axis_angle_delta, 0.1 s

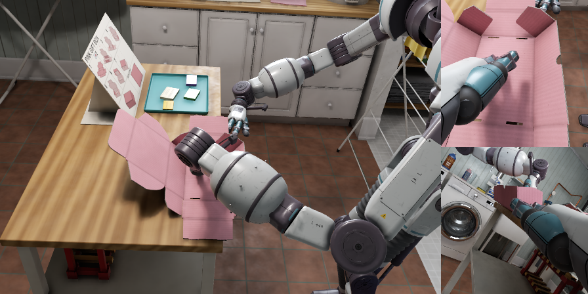R 527 -269 765, 18 60 -78, 23 74 63, 34, tips 73 128 92, 38 177 120, 7 187 129. L 582 105 880, -47 12 -87, -37 87 32, 35, tips 73 -128 91, 37 -177 119, 6 -190 125. Base. Camera 646 1052 1772, -4 -79 -61, -100 1 6

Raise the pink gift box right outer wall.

right position: 1.9 -0.5 2.7; rotation: -0.83 0.21 0.51 5.6; gripper: 3.6; thumb: -0.1 0.0 0.0; middle: 0.0 0.2 -0.2
left position: -0.3 0.3 -0.9; rotation: 0.80 0.60 -0.05 4.8; gripper: 2.0; thumb: 0.0 -0.1 0.0; index: 0.0 0.0 -0.1; middle: -0.6 1.2 1.2
base: 0.0 0.0 0.0
